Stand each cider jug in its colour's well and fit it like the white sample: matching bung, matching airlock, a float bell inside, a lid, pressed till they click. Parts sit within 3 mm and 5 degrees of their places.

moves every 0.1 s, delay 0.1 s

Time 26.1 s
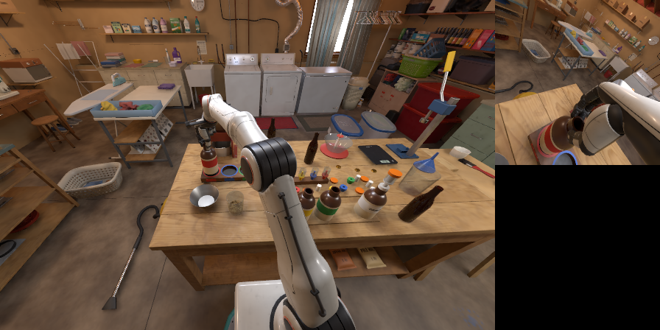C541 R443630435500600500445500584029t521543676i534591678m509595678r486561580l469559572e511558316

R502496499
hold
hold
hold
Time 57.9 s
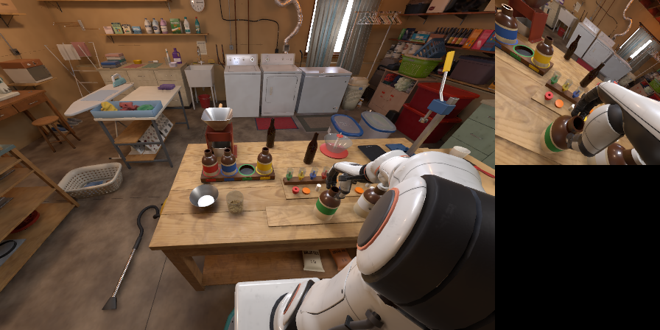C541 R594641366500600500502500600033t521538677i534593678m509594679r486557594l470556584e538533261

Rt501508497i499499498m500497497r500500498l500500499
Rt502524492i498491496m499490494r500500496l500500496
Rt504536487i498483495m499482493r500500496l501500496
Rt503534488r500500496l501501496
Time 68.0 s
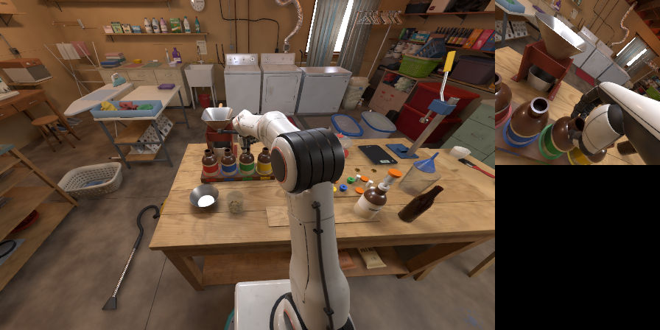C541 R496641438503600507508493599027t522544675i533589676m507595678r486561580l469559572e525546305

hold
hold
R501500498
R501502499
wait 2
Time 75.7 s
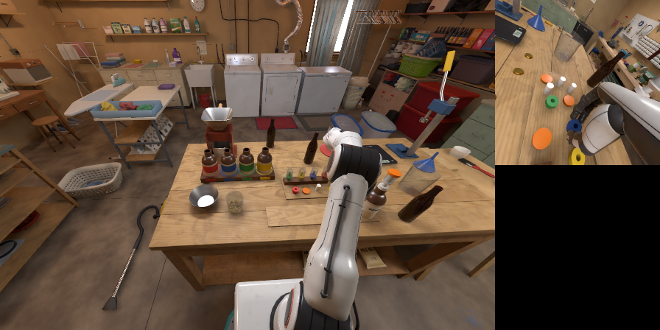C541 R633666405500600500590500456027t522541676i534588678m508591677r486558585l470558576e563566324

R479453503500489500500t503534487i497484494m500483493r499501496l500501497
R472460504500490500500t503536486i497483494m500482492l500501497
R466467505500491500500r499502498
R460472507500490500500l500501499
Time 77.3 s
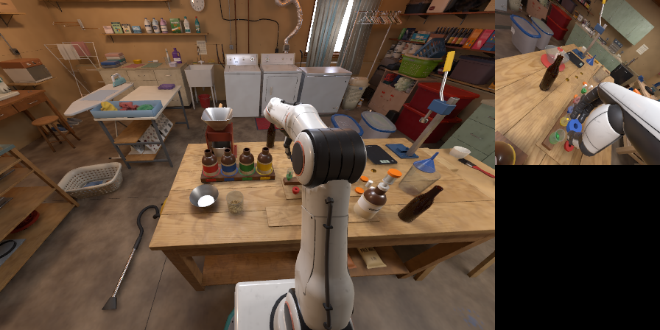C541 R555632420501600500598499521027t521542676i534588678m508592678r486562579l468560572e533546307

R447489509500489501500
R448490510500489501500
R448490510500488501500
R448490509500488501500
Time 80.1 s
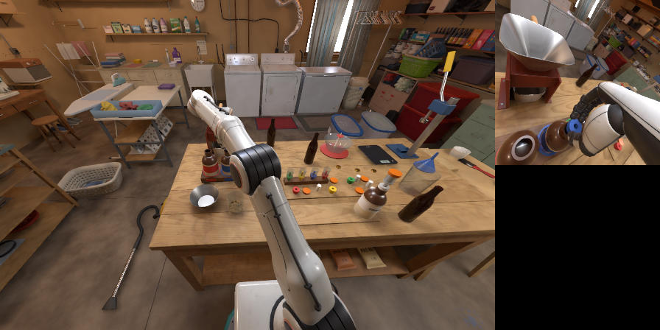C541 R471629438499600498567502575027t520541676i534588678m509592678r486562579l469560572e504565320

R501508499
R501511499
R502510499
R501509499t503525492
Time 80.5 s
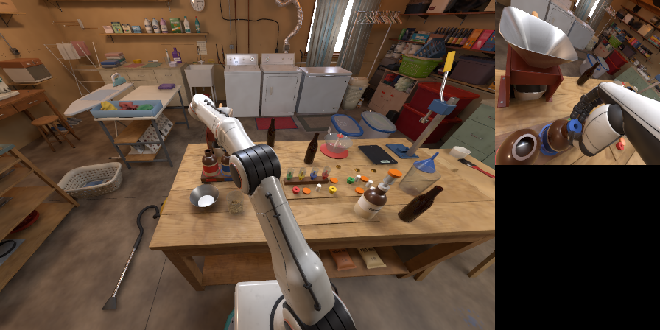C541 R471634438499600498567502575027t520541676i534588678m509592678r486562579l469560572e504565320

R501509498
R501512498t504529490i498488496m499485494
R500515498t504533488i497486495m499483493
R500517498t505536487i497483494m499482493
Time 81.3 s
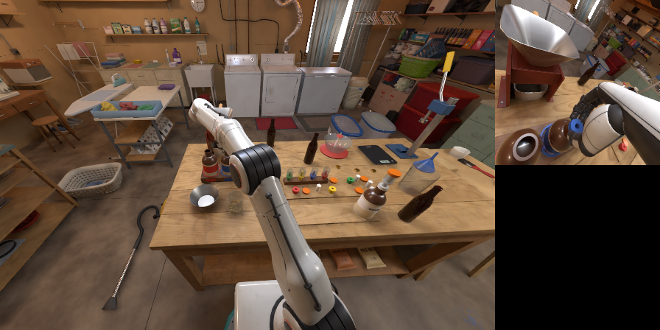C541 R470636439499600500566501575025t522541676i534585677m508591676r486562579l469560572e504565321

hold
R501514497t502528491i498489496m500487495
R502507498t501510498i499496499m500495499
R502500498t500499500i500501500m500500501
R502497498t500499500i500501500m500501500
R502496498t500499500i500502500m500502500
R502495498t500499500i500502500
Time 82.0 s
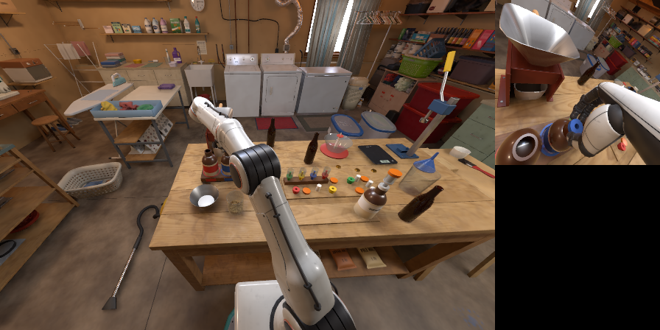C541 R471635438499600498566502575030t522539676i534587677m508593677r486562579l469560572e504565320

R502492498t500495500i500508500m500505500r500499502l500499502
R503481498500501500500t499491500i500514500m501509500r500500505l501496504
R507471496t500493501i499513501m501508501r500498505l500498506
R519471491500502500500t500497501i499506501m501504501r500497509l502497505
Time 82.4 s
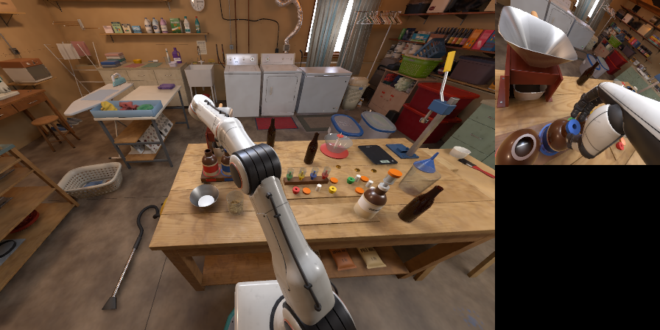C541 R471629438499600499567502574047t521532676i534599677m508600677r486561583l469557575e505564320

R533478486500503500500r500498506l501499507
R544490483500503500500i500499500r500501505l501499506
R549501480500503500500r500500503
R553508479500504500500l500500502
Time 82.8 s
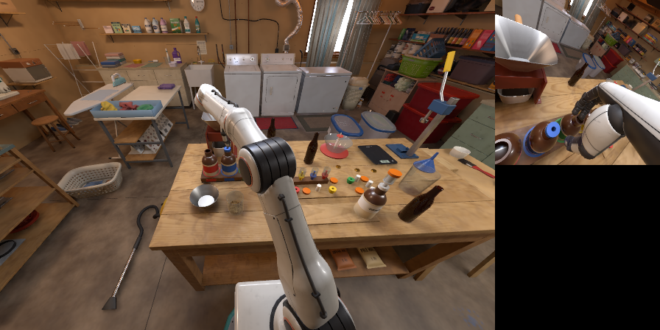C541 R486623433499600499570502572051t522530677i533602678m509602678r486559591l470555583e514552311

R553508479500504500500r500499502
R553509479500504499500r500499502
R553509480500504499500
R554509481499504499500
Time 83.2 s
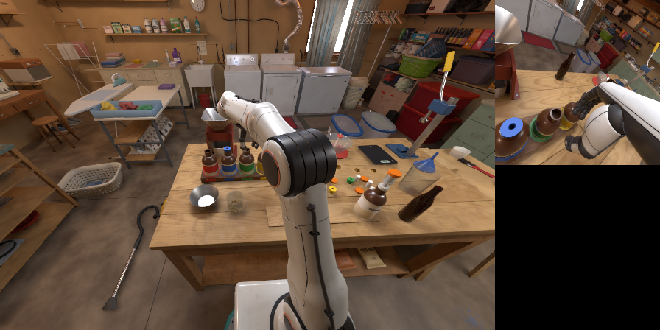C541 R508627424498600500574502568050t522530677i534602678m509602678r486558593l469555584e524543300

R555509482499504499500
R554509482500504499500
R554509483500504499500
R554509484500503499500
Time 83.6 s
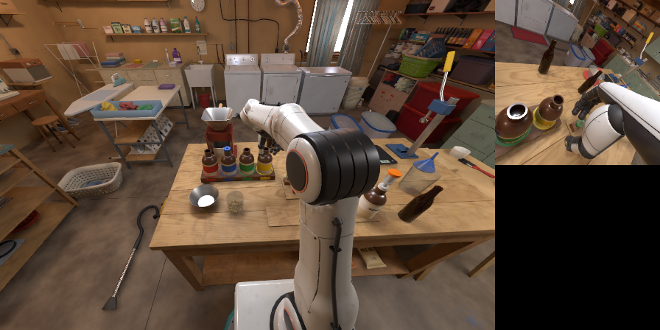C541 R532631417498600499577502563050t522530677i534602678m509602678r486557594l469555584e532539292

R555509485500503499500
R555508485500504499500
R555509486500504498500
R554509487500504498500
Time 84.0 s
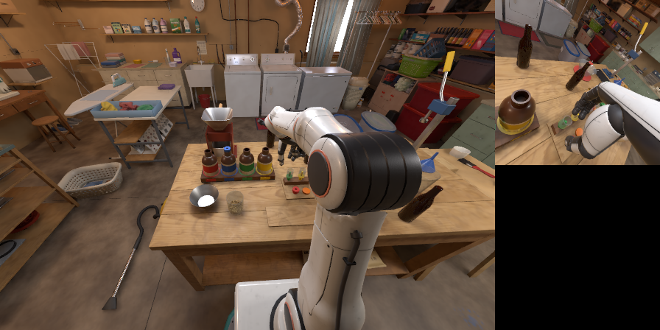C541 R556635411498600499580502560050t522530677i534602678m509602678r486557594l469555584e537537288

R555509488500504499500
R555509489501504499500
R556509489501504499500
R555509490500504499500
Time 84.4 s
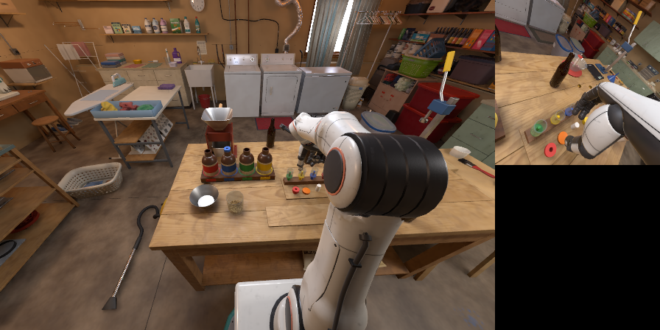C541 R579640406498600500583502555050t522530677i534602678m509602678r486557594l469555584e542537288

R555510491500504498500
R554513493501503498500
R553518493501504498500
R546526494500504498500
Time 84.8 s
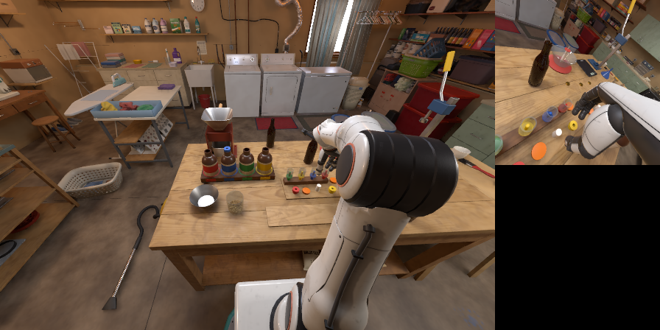C541 R603646403498600500586502551050t522531677i534602678m509602678r486557594l469555584e548539292

R537534495501503499500
R525539497501503499500
R513538498501503498500
R504529499
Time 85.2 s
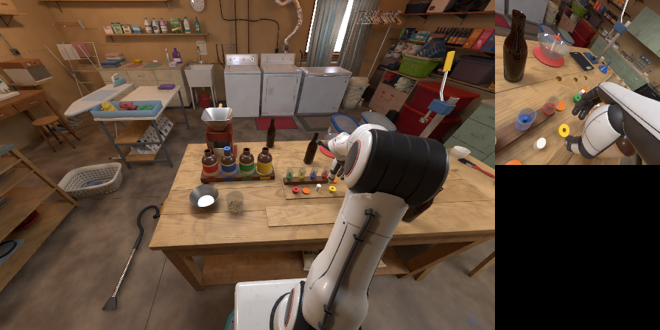C541 R617661401498600500588502547050t522531677i534602678m509602678r486557594l469555584e555544300

R501518500
R499508500
R499503499
R499501499
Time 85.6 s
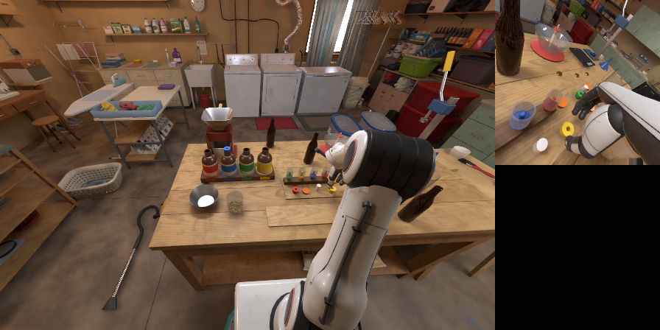C541 R618668401500600500589500546050t522531677i534602678m509602678r486557594l469555584e556545302

hold
hold
hold
R498506500
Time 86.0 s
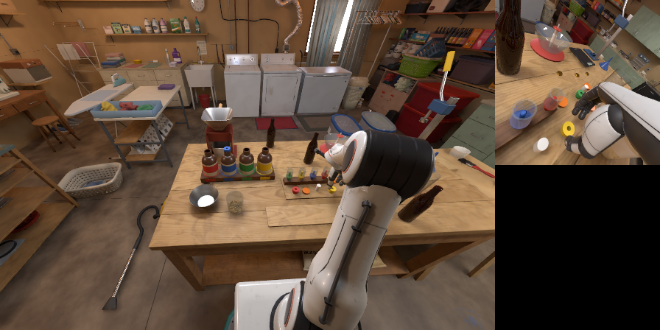C541 R618668401500600500589500546050t522531677i534602678m509602678r486557594l469555584e556546302

R497513501
R498517500
R500515500t500504500i500498500m500497500
R500510499t500510500i500492500m500492500
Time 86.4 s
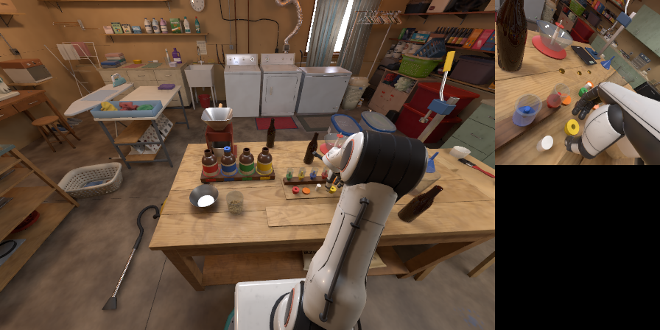C541 R617675401500600500589500546049t522531677i534602678m509602678r486557594l469555584e557548305

R500504499t500513500i500488500m500488500
Rt500511500i500488500m500488500
Rt500504498i500499499m500498499l501500500
Rt501519494i499495498m499493496r500500497l501500498
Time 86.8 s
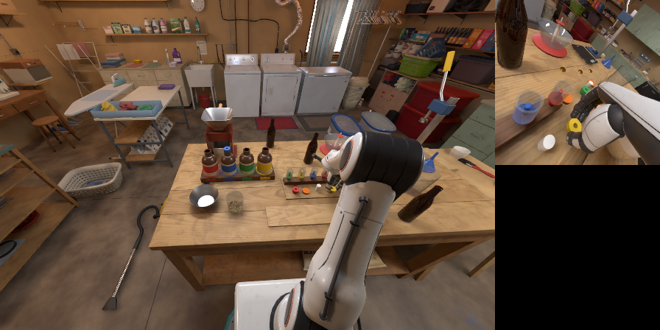C541 R617676401500600500589500546031t522540678i534591678m509593679r486557594l469555584e557548306

R499500499t503533488i498489496m499487493r500500496l501501496
Rt503537486i497483495m499482492r500500496
Rm499481492r500500496l501501496
R500497499t503533488i498483495r500500496l501501497
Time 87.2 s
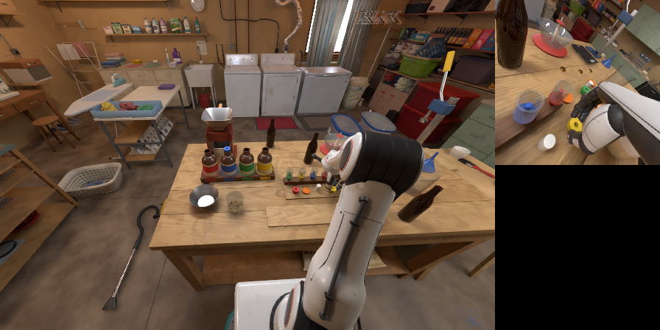C541 R617676401500600500589500546027t522544676i533592677m508594678r486557589l470557580e557548306

R499485499500497500500t502526491i499487496m500485494r500500496l501501497
R497472499500494500500t501525492m501485495r500501496l500501497
R490459501500490500500t501527491m500484494r499501496l500501497
R481455502500488500500t501525492i498488497m500485495r499501496l500501497
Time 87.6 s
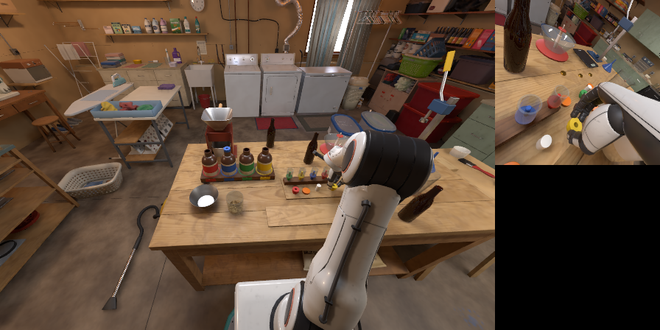C541 R616669401500600500586500551028t522543676i534591677m509594678r486558584l470558576e556546303

R471456505500486500500t502527491i498487496m499484494r499501496l500501497
R462462506499485501500t502531489i497485496m499482493l500501498
R455469508499485501500t503535487i497483495m499480492r500502498
R450473510500485501500t503537486i497483494
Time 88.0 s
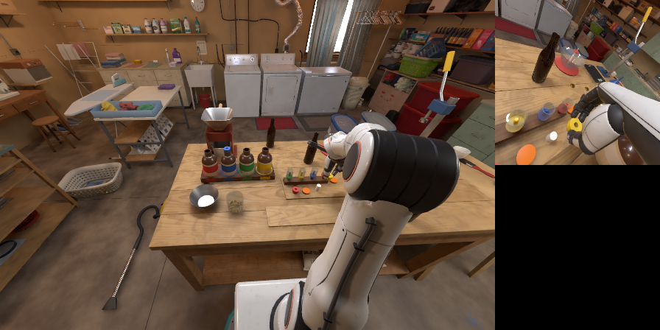C541 R603651404501600500573499568027t522543676i534591678m508593678r486559580l469559573e550540292

R448478511500485501500r500502499
R448480513500485501500
R449480516500485502500
R449479518500485502500
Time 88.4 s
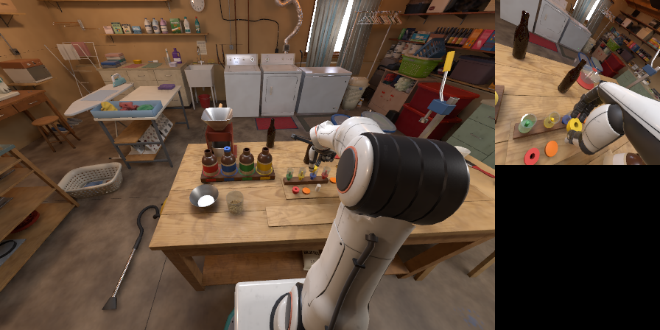C541 R579641411501600500554499584027t522543676i534591677m508593678r486561579l469559572e543537286

R450479520500485501500
R450480521500485501500
R451480523500484502500
R452479524500484502500
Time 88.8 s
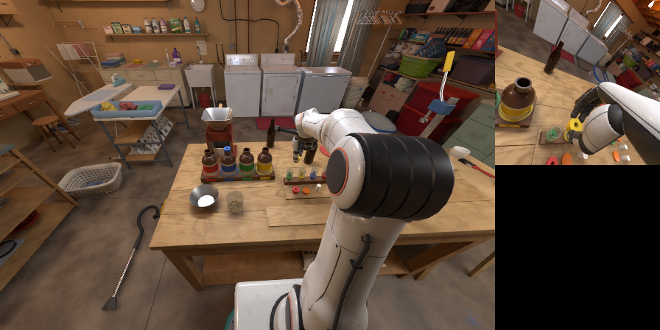C541 R558632420501600500533500594027t522543676i534591677m508593678r486561579l469559572e540537288

R453479525500485501500
R453480527500485501500
R455481528500485502500
R457483527501486502500
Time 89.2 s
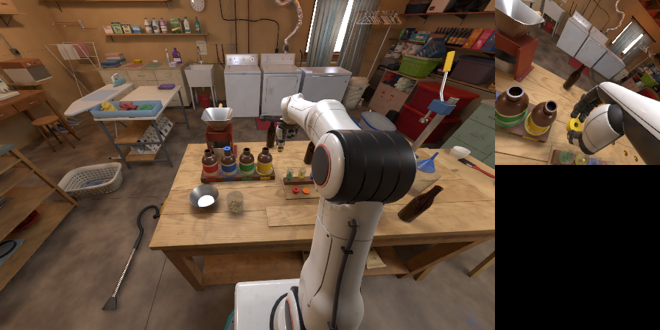C541 R538623432501600499511501599027t522543676i534591677m508593678r486561579l469559572e538540296

R463493523501488502500
R472505518501491501500
R485512510501495501500
R495513503
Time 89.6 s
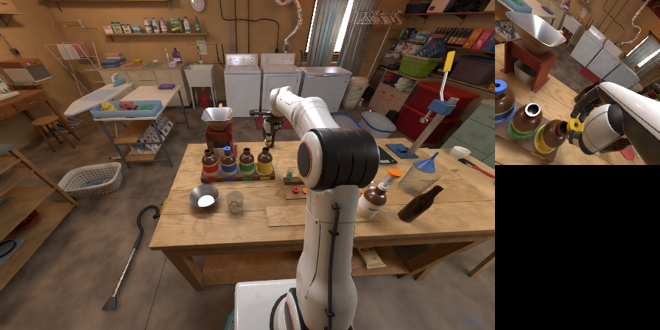C541 R525624440501600499498501600027t522543676i534591677m508593678r486561579l469559572e536544304

R500509499
R501504499t502531489i498486496m500483493l500500499
Rt501525492i498489497m500485494
hold
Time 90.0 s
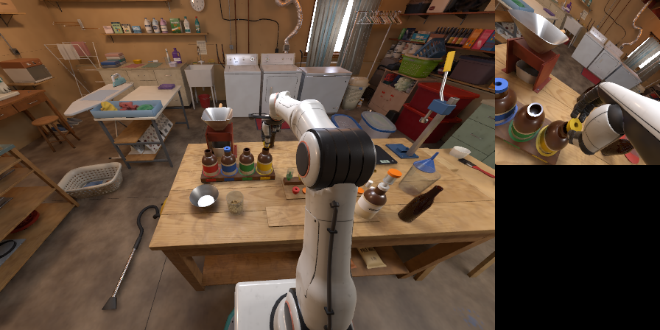C541 R525627440500600500498500600027t522543676i534591677m508593678r486561579l469559572e536545304

hold
hold
hold
R501500499
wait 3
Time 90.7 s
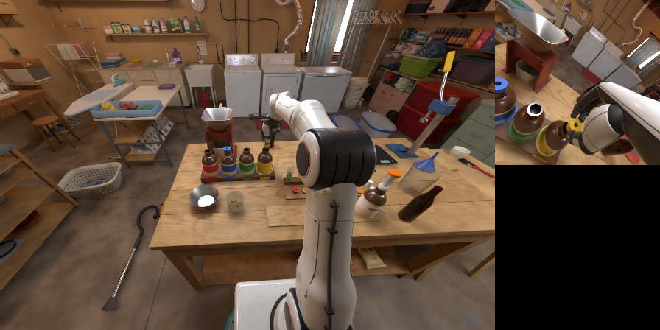C541 R525627440500600500498500600028t522543676i533591677m508593678r486561579l468559572e536545304

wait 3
R500503499502500499500
R499508499503500499500
R498510499502500499500t501528491i498488496m500484494l501500501
R499510499t501526492m500485494
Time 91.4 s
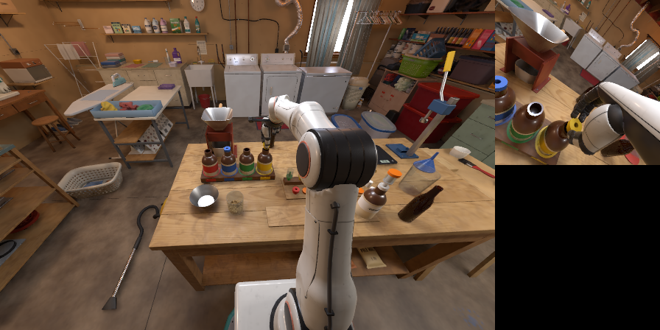C541 R525630440501600503498497600028t521543676i533591677m508593678r486561579l469559572e535544304

R500510499
R501511499i498489497
R501510499
R501509498
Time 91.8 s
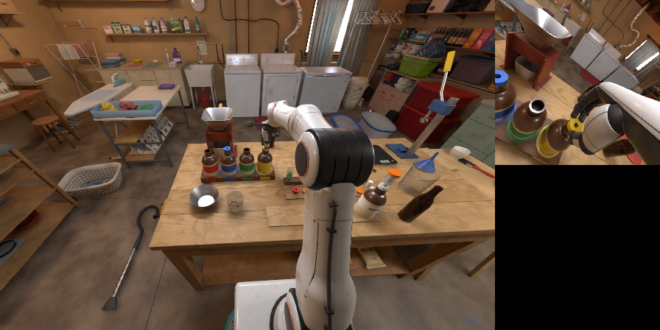C541 R525635440502600503498497600028t521543676i533591677m509593678r486561579l469559572e535545305

R501510497t502530490i498487496m500484493
R501513497t502534488i498485495m500481492
R501515497t503537486i498483495m499480492
R501517497t504538485m499481493
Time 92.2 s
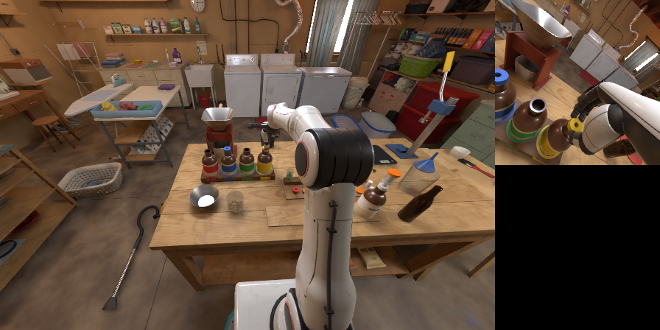C541 R525635441502600504498496600027t521543676i534590677m509593677r486561579l469559572e535545305

R501516497
hold
hold
R501507498t502520494i498492498m500490497
